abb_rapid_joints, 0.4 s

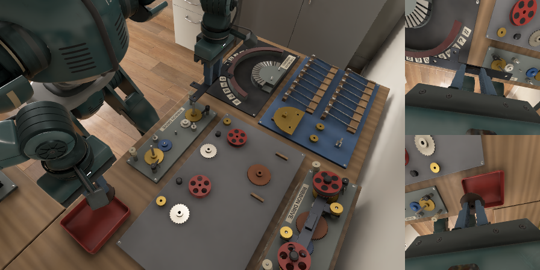R joints 122 64 -113 131 -75 86 -116, 330 -239 76, -1 1 -100, -1 -100 -1, 15. L joints 96 51 -82 129 101 -98 79, 336 168 87, -1 0 -100, 0 -100 0, 31. Torso joints 262. Base. Camera 604 -290 550, -31 49 -81, 82 57 2
T_ROB_R: MoveAbsJ [121.7,64.5,-113.3,131.2,-75.4,85.5,-116.1], vmax, fine, tool0;
T_ROB_R: g_MoveTo 14.8;
T_ROB_L: MoveAbsJ [95.6,50.6,-81.9,128.6,100.9,-97.5,78.8], vmax, fine, tool0;
T_ROB_L: g_MoveTo 31.4;
Set_torso [262.4];
Set_base [0.0,0.0,0.0];

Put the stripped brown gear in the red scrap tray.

T_ROB_R: MoveAbsJ [117.8,71.1,-116.1,131.5,-82.2,84.7,-122.0], vmax, fine, tool0;
T_ROB_R: g_MoveTo 0.0;
T_ROB_L: MoveAbsJ [95.7,50.5,-81.9,128.7,101.0,-97.6,78.9], vmax, fine, tool0;
T_ROB_L: g_MoveTo 0.5;
Set_base [-0.1,0.0,0.0];
